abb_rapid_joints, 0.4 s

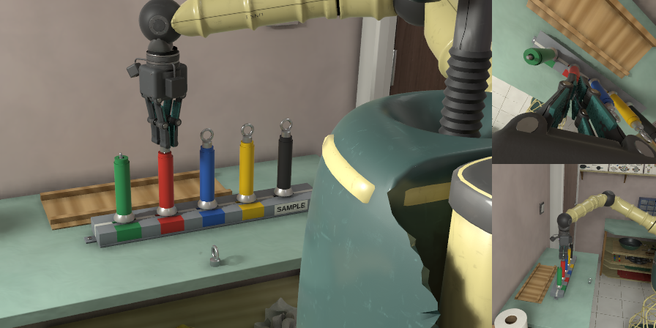R joints 115 13 71 84 116 80 47, 775 117 203, 0 0 -100, 31 -95 0, 5. Torso joints 552. Base. Camera -543 507 709, 85 -37 -38, -39 -92 2
MoveAbsJ [114.5,12.5,70.5,84.0,115.7,79.7,47.0], vmax, fine, tool0;
g_MoveTo 5.2;
Set_torso [552.5];
Set_base [0.0,0.0,0.0];

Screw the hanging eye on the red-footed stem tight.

MoveAbsJ [118.9,10.8,64.3,84.2,121.2,75.5,94.0], vmax, fine, tool0;
g_MoveTo 0.0;
Set_base [-0.1,0.0,0.0];
